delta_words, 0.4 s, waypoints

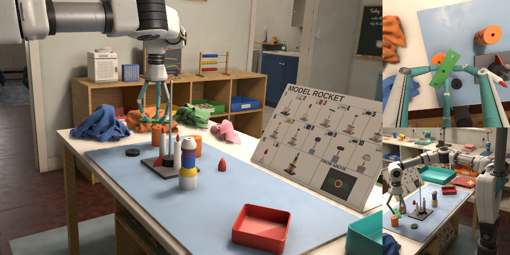R -117 342 1281, 0 100 2, -9 2 -100, 36, tips 0 -28 199, 18 13 198, -19 13 198. Camera 456, 1 27 96, 100 -4 0

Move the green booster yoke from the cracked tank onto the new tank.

R right 8 down 21 away 21 tipleft 1 close 15t500508498i497494499m503495499
